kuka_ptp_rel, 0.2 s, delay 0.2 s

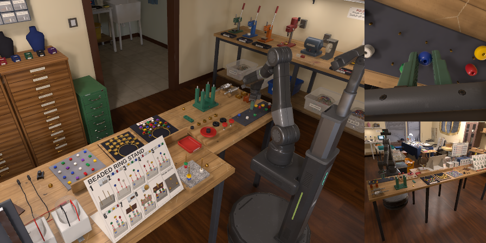R joints 24 33 94 0 53 -47, 448 -240 54, 0 0 -100, 40 -92 0, 20. Torso joints 407. Base. Camera -469 1263 1065, 61 -55 -56, -66 -75 1

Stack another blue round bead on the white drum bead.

PTP_REL {A1 -6.68, A2 -4.95, A3 5.01, A4 0.00, A5 -0.07, A6 6.68}
GRIP(15.9)
